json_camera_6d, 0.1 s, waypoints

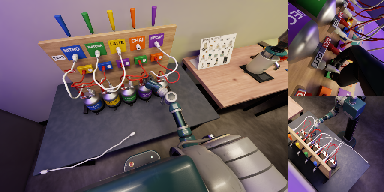R 36 -137 684, -11 -84 53, -99 3 -14, 10, tips 14 33 124, 23 59 125, 7 57 125, -10 41 58, -21 40 53. Base. Head -16 56. Camera 719, 0 -56 -83
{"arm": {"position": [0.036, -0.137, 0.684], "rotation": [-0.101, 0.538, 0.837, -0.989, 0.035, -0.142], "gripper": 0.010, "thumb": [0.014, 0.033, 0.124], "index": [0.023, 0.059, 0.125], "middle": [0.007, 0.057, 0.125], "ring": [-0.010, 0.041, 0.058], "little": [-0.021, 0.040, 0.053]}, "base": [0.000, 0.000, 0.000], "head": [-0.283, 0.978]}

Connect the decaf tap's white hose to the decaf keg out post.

{"arm": {"position": [0.036, -0.137, 0.684], "rotation": [-0.099, 0.550, 0.829, -0.990, 0.033, -0.139], "gripper": 0.000, "thumb": [0.018, 0.059, 0.114], "index": [0.021, 0.046, 0.120], "middle": [0.005, 0.045, 0.119], "ring": [-0.010, 0.041, 0.057], "little": [-0.021, 0.041, 0.052]}, "base": [0.000, 0.000, 0.000], "head": [-0.283, 0.977]}
